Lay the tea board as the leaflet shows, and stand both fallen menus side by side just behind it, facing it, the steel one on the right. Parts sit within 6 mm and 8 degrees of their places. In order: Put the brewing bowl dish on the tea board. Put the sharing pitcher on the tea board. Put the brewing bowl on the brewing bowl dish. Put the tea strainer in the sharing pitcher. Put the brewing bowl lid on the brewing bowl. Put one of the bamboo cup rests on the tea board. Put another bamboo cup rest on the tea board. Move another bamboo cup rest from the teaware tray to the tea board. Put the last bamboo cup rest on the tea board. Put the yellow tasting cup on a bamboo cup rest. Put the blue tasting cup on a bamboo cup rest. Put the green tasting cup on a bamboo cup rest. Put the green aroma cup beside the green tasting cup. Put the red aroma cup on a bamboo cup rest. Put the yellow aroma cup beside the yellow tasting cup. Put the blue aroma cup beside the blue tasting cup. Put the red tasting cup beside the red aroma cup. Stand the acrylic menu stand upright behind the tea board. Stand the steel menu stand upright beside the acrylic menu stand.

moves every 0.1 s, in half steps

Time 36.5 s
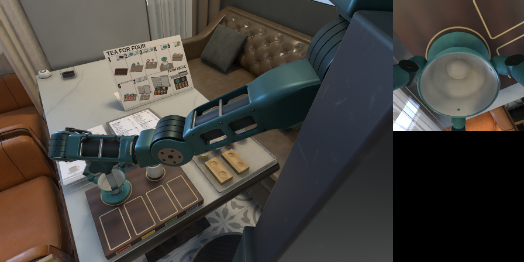C544 R432660352500600500452500412077t500453652i540523652m459524652e488590330

R500518502500498500500
R502520500
R502518500t500507499i490494498m510494498
R500510500t500502500i497498500m503498500
Rt500499500i501500500m499500500
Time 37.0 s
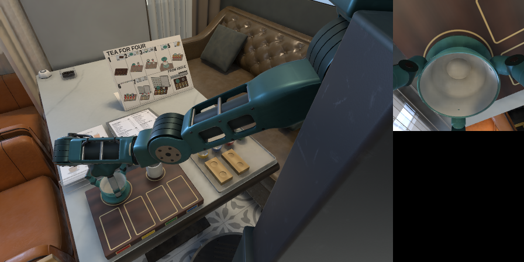C544 R432664352500600500453500412078t500453652i541523652m459524652e487589330

Rt500499500i501501500m499501500
Rt500498500i502501500m498501500
Rt500498500i502501500m498501500
Rt500495500i505503500m496503500
hold
hold
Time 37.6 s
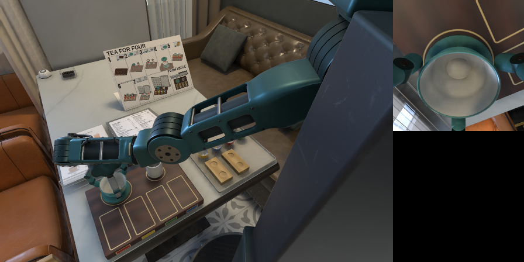C544 R432664352500600500453500412090t500447652i546527652m454527652e487589330

hold
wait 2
R500474500
R501452506500502500500t500503500i497498500m503499500
R514454538500508500500t500509500i493496500m507496500
R527470574500516500500t500512500i489494500m511494500
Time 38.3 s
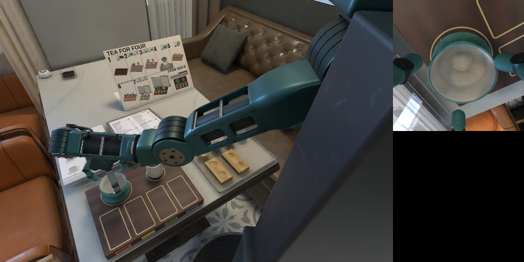C544 R433657355500600500451500413086t500449652i545526652m455526652e489592332

R536484594500520500500t500503500i496498500m504498500
R543496596500522500500t500506499i491495499m509495499
R549500595500522500500t500502500i497499500m503499500
R552500592500522500500t500504500i496498500m504498500
R555500589500522500500t500508499i492495498m508495498
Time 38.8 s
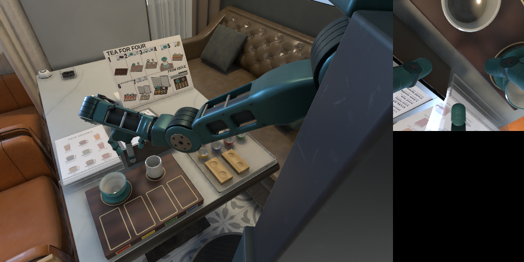C544 R445655381500600500434499425066t500458652i536521652m464521652e496596345

R557500589500524498500t500500501i500500501m499500500
R563500585500524498500i502501501
R566500582502522500500t500496501
R573500578502522500500
R575500576500522500500
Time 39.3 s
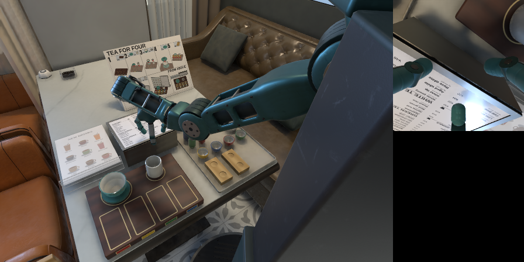C544 R462655404500600500420500441066t500459653i536521653m464521652e504598358

R578500571500522500500
R581500568502522500500
R584500563502524500500
R587500559500524498500
R590500556500522498500
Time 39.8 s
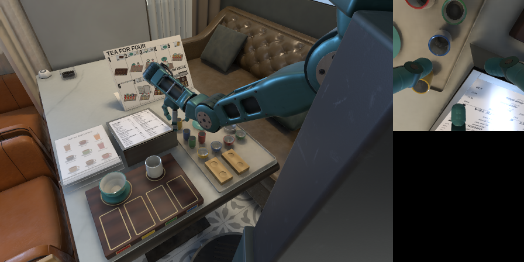C544 R485655422500600499409500460067t500458653i536521653m464521652e515600368

R593502551500522500500
R596504546502524500500
R597506542501524498500
R598508537500524498500
R599512533500524500500
